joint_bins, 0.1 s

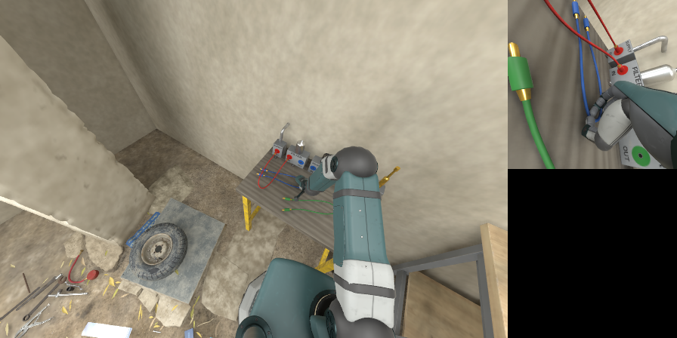R joints -20 61 102 -24 -31, 607 191 -2, 24 -25 -94, 72 70 0, 0, tips 18 36 106, 19 52 107, 7 44 64. Torso joints 671. Base. Camera 7 207 856, 55 28 -79, 45 -89 0

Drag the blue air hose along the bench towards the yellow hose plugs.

128 126 129 129 128 1 128 128 128 128 127 127 128 128 128 128 128 128 128
